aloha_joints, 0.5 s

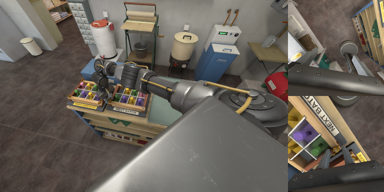R joints 68 -3 -55 21 -78 -40 87, 634 -109 954, 0 0 -100, -28 96 0, 37. L joints -15 134 20 108 -74 39 127, 414 481 1359, 0 0 -100, 0 -100 0, 110. Torso joints 918. Base. Head -36 53. Camera 110 -44 1606, 49 -36 -80, -59 -81 0
[-0.260, 2.337, 0.344, 1.883, -1.292, 0.689, 2.222, 1.00, 1.184, -0.054, -0.962, 0.367, -1.367, -0.704, 1.512, 0.34, 0.918, 0.000, 0.000, 0.000, -0.631, 0.921]

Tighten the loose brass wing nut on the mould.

[-0.260, 2.337, 0.344, 1.882, -1.292, 0.689, 2.222, 1.00, 1.222, -0.058, -1.168, 0.379, -1.369, -0.510, 0.458, 0.34, 0.918, 0.000, 0.000, 0.000, -0.630, 0.921]
